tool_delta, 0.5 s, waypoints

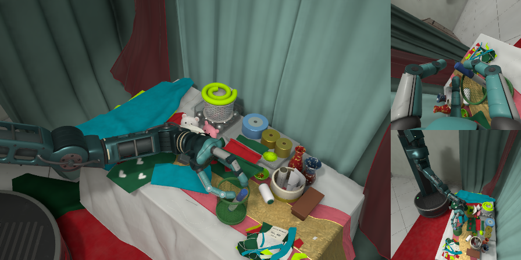R 108 753 592, 71 25 -66, -18 97 17, 39, tips 0 -30 152, 23 13 153, -22 13 152. Camera 891, 1 69 72, 100 -1 0

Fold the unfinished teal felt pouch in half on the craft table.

R499497428472493496498t500504500i500500499m499500500
